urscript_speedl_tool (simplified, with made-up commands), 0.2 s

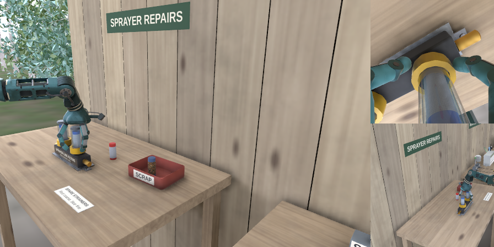R -420 376 979, -3 99 -14, -21 -14 -97, 62, tips 0 -40 152, 34 20 152, -33 19 152. Base. Camera 452, 1 27 96, 100 -2 0

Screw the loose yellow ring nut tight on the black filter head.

speedl(in_tool([0.000, 0.000, 0.000, 0.00, 0.31, -2.16]), a=5)
rq_move(147)
set_thumb([0.000, 0.000, 0.000])
set_index([0.000, 0.000, 0.000])
set_middle([0.000, 0.000, 0.000])
set_base([0.000, 0.000, 0.00])
